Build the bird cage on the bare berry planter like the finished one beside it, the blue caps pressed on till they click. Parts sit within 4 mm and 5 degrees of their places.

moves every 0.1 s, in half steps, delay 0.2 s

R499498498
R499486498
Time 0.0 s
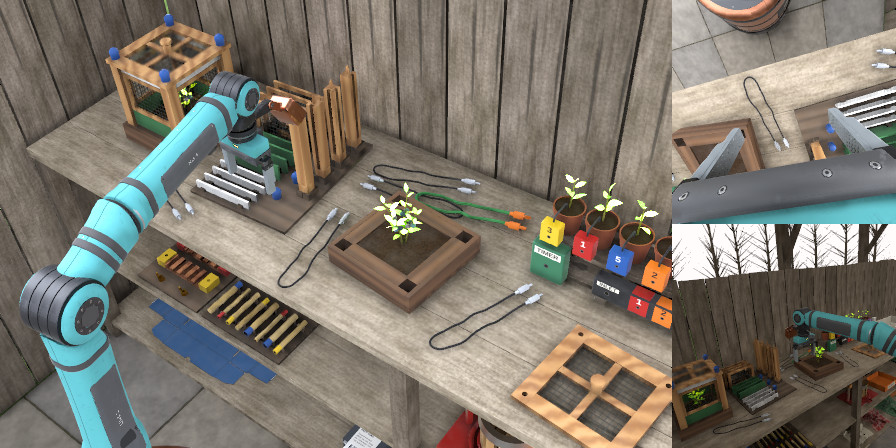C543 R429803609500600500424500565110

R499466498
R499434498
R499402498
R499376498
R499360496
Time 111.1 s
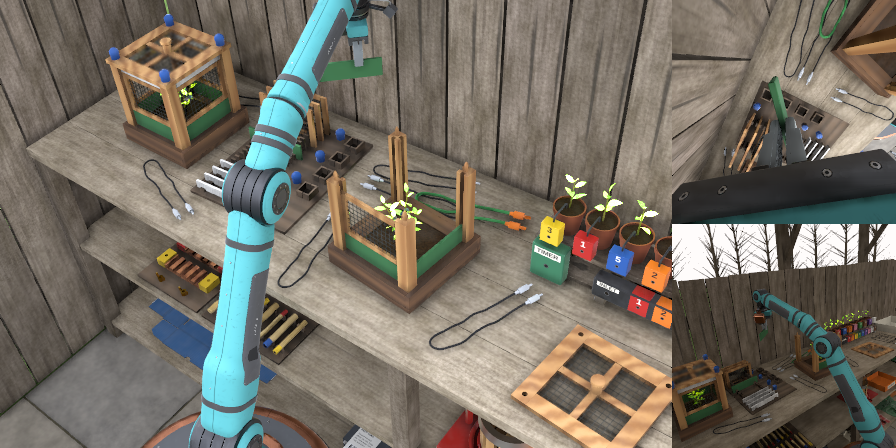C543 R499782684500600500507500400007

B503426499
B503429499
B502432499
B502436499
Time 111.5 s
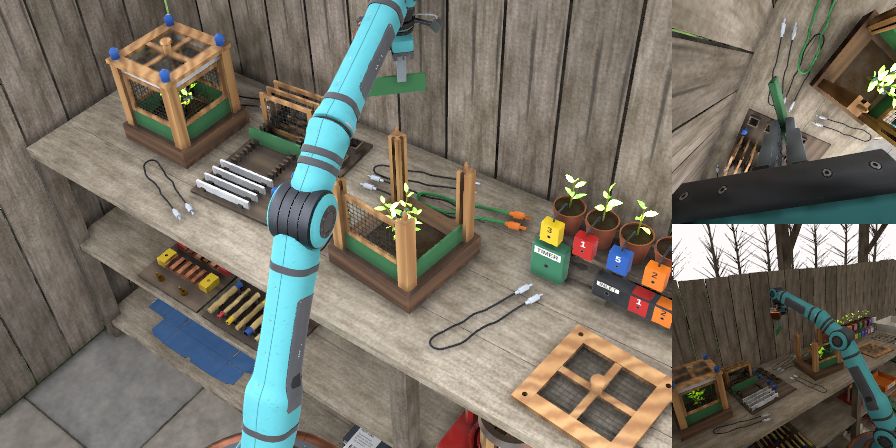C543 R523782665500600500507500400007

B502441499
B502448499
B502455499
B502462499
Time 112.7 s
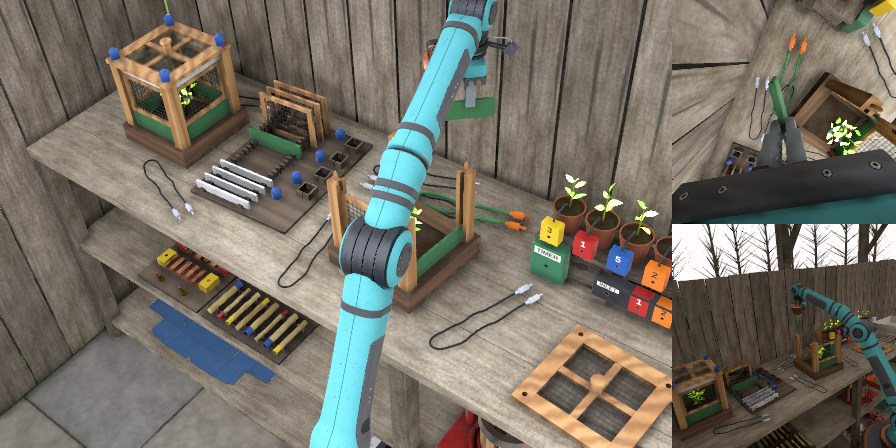C543 R553782640500600500506500400007

R493496490500494500500
R481494483500488500500
R454494463500482500500
R429494442502478500500
R406492423502474500500
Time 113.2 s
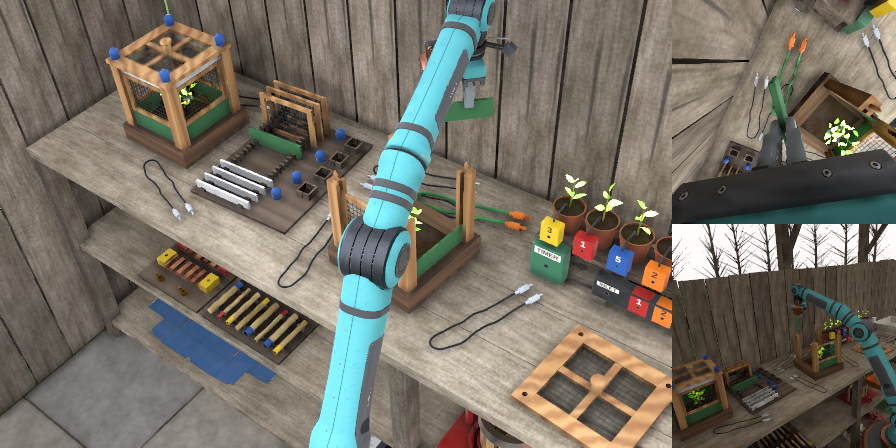C543 R551782638500600499511500401007

R393486414502470500500
R392478413500476500500
R389470418500484500500
R390464429500488500500
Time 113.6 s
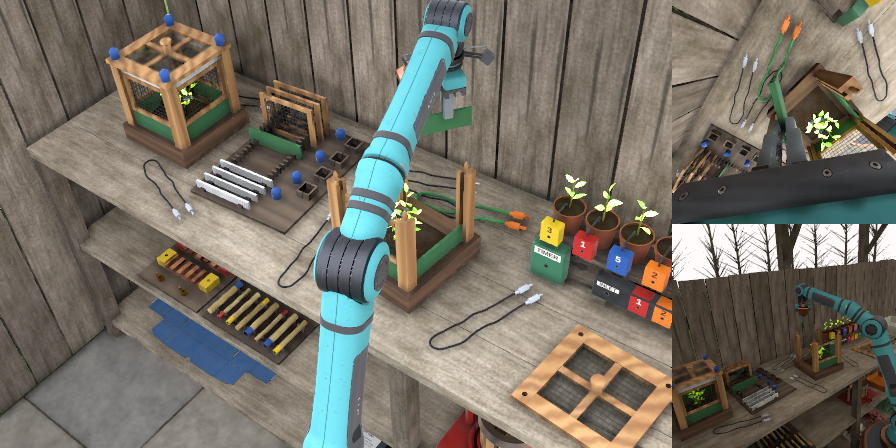C543 R535781626500600500526500403007

R393462446500488500500
R407470470500478500500
R420480493499466502500
R432490512499456502500
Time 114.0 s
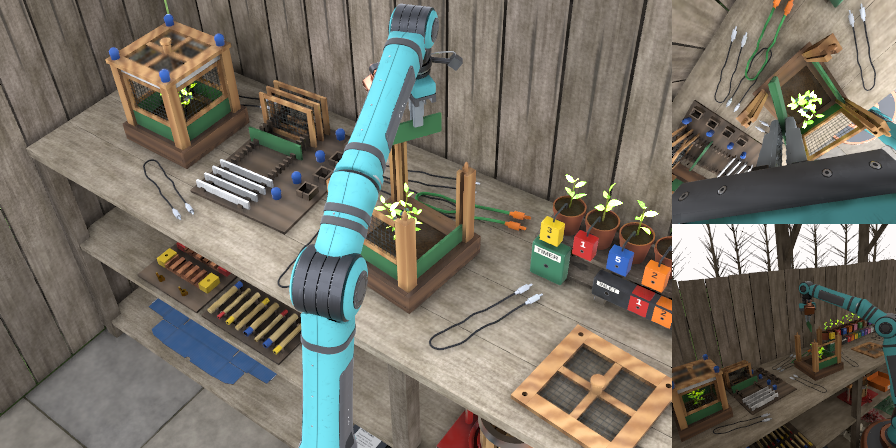C543 R518776617501600500533500406007

R436496524499452502500
R438498532500452500500
R440502533500454500500
R450514529500462500500
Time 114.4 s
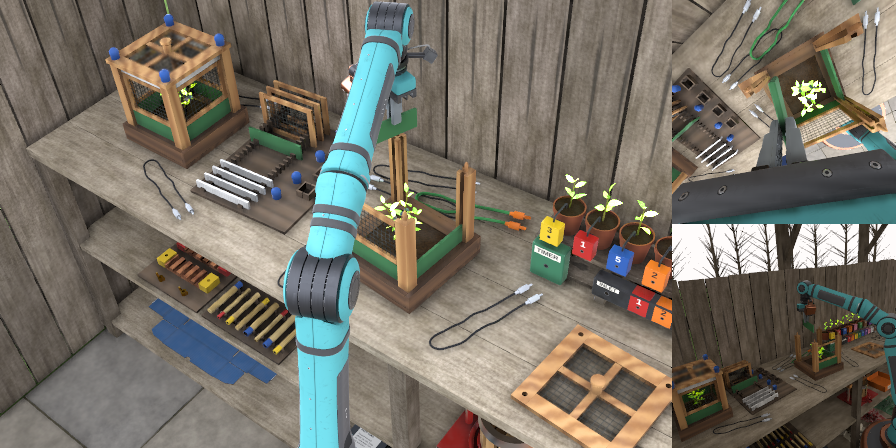C543 R508775620500600500555500417007

R462530521500470500500
R475542511502482501500
R489548503
R496546499
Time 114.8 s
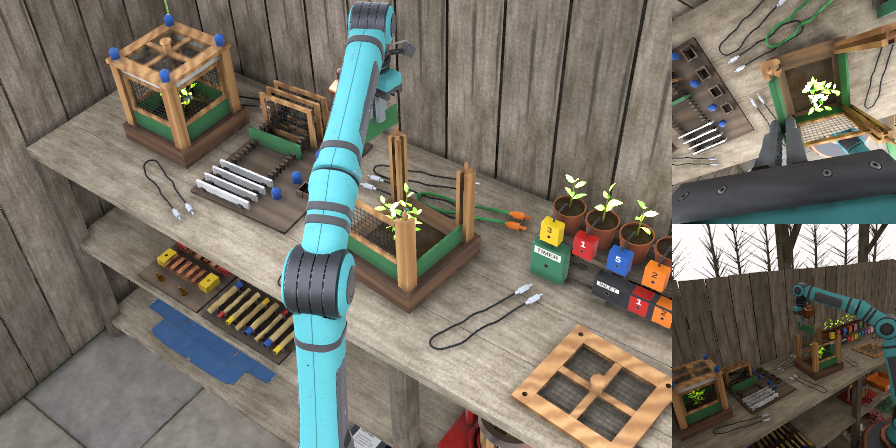C543 R501779625500600500570499428007

R500542497
R500528497
hold
R500502497
